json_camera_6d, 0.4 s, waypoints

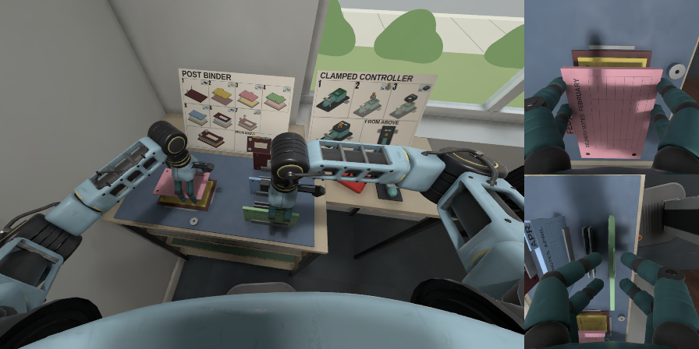R 49 90 539, 0 55 84, -14 83 -54, 20, tips 19 -18 131, 19 18 131, -19 18 131, -19 -18 131. L -227 33 659, 0 54 84, -14 83 -54, 99, tips 19 57 131, 19 -58 132, -19 -58 131, -19 58 132. Base. Camera 650, 0 -54 -84
{"right": {"position": [0.049, 0.090, 0.539], "rotation": [0.990, 0.117, -0.079, -0.141, 0.828, -0.543], "gripper": 0.020, "thumb": [0.019, -0.018, 0.131], "index": [0.019, 0.018, 0.131], "middle": [-0.019, 0.018, 0.131], "ring": [-0.019, -0.018, 0.131]}, "left": {"position": [-0.227, 0.033, 0.659], "rotation": [0.990, 0.119, -0.075, -0.141, 0.831, -0.538], "gripper": 0.099, "thumb": [0.019, 0.057, 0.131], "index": [0.019, -0.058, 0.132], "middle": [-0.019, -0.058, 0.131], "ring": [-0.019, 0.058, 0.132]}, "base": [0.000, 0.000, 0.000]}

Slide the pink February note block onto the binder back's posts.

{"right": {"position": [0.048, 0.110, 0.567], "rotation": [0.990, 0.117, -0.079, -0.141, 0.828, -0.543], "gripper": 0.020, "thumb": [0.019, -0.018, 0.131], "index": [0.019, 0.018, 0.131], "middle": [-0.019, 0.017, 0.131], "ring": [-0.019, -0.018, 0.131]}, "left": {"position": [-0.227, 0.038, 0.667], "rotation": [0.990, 0.127, -0.063, -0.141, 0.837, -0.529], "gripper": 0.084, "thumb": [0.019, 0.038, 0.133], "index": [0.019, -0.027, 0.133], "middle": [-0.019, -0.027, 0.133], "ring": [-0.019, 0.028, 0.134]}, "base": [0.000, 0.000, 0.000]}
